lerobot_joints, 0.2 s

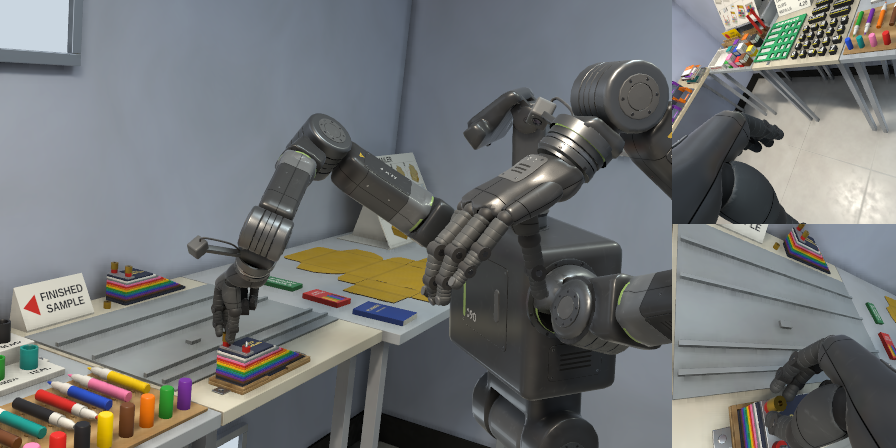R joints 129 11 -125 91 104 -98 149, 500 -132 92, 0 0 -100, 10 -100 0, 17, tips 15 31 124, 24 63 126, 6 63 125, -10 39 65, -21 39 59. L joints 20 112 24 88 110 -89 7, 382 495 354, 0 0 -100, -100 0 0, 96, tips 15 12 123, 21 -106 124, 4 -106 125, -13 -107 122, -28 -104 102. Torso joints 213. Base. Camera 788 1195 556, -32 -93 -19, -95 31 10
{"right_j1.pos": 128.8, "right_j2.pos": 11.4, "right_j3.pos": -124.7, "right_j4.pos": 90.6, "right_j5.pos": 104.3, "right_j6.pos": -97.9, "right_j7.pos": 149.4, "right_grip.pos": 17, "right_thumb_x.pos": 15.3, "right_thumb_y.pos": 31.2, "right_thumb_z.pos": 124.4, "right_index_x.pos": 24.1, "right_index_y.pos": 62.9, "right_index_z.pos": 125.6, "right_middle_x.pos": 6.4, "right_middle_y.pos": 62.7, "right_middle_z.pos": 124.9, "right_ring_x.pos": -9.8, "right_ring_y.pos": 39.5, "right_ring_z.pos": 65.1, "right_little_x.pos": -21.3, "right_little_y.pos": 39.2, "right_little_z.pos": 59.2, "left_j1.pos": 19.6, "left_j2.pos": 112.2, "left_j3.pos": 23.6, "left_j4.pos": 87.8, "left_j5.pos": 110.2, "left_j6.pos": -88.5, "left_j7.pos": 6.6, "left_grip.pos": 100, "left_thumb_x.pos": 15.0, "left_thumb_y.pos": 12.0, "left_thumb_z.pos": 123.1, "left_index_x.pos": 21.1, "left_index_y.pos": -105.6, "left_index_z.pos": 124.2, "left_middle_x.pos": 4.0, "left_middle_y.pos": -106.2, "left_middle_z.pos": 125.3, "left_ring_x.pos": -12.6, "left_ring_y.pos": -106.9, "left_ring_z.pos": 121.5, "left_little_x.pos": -28.2, "left_little_y.pos": -104.4, "left_little_z.pos": 102.2, "t1.pos": 212.8, "forward.pos": 0.0, "left.pos": 0.0, "turn_left.pos": 0.0}

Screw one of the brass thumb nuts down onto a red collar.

{"right_j1.pos": 131.3, "right_j2.pos": 14.3, "right_j3.pos": -125.0, "right_j4.pos": 98.2, "right_j5.pos": 97.3, "right_j6.pos": -92.1, "right_j7.pos": 140.2, "right_grip.pos": 18, "right_thumb_x.pos": 15.2, "right_thumb_y.pos": 31.4, "right_thumb_z.pos": 124.4, "right_index_x.pos": 24.1, "right_index_y.pos": 63.2, "right_index_z.pos": 125.6, "right_middle_x.pos": 6.4, "right_middle_y.pos": 62.7, "right_middle_z.pos": 124.9, "right_ring_x.pos": -9.8, "right_ring_y.pos": 39.5, "right_ring_z.pos": 65.3, "right_little_x.pos": -21.3, "right_little_y.pos": 39.1, "right_little_z.pos": 59.9, "left_j1.pos": 19.6, "left_j2.pos": 112.3, "left_j3.pos": 23.7, "left_j4.pos": 87.7, "left_j5.pos": 110.3, "left_j6.pos": -88.6, "left_j7.pos": 6.6, "left_grip.pos": 100, "left_thumb_x.pos": 15.0, "left_thumb_y.pos": 12.0, "left_thumb_z.pos": 123.1, "left_index_x.pos": 21.1, "left_index_y.pos": -105.6, "left_index_z.pos": 124.2, "left_middle_x.pos": 4.0, "left_middle_y.pos": -106.2, "left_middle_z.pos": 125.3, "left_ring_x.pos": -12.6, "left_ring_y.pos": -106.9, "left_ring_z.pos": 121.5, "left_little_x.pos": -28.2, "left_little_y.pos": -104.4, "left_little_z.pos": 102.2, "t1.pos": 212.1, "forward.pos": 0.0, "left.pos": 0.0, "turn_left.pos": 0.0}
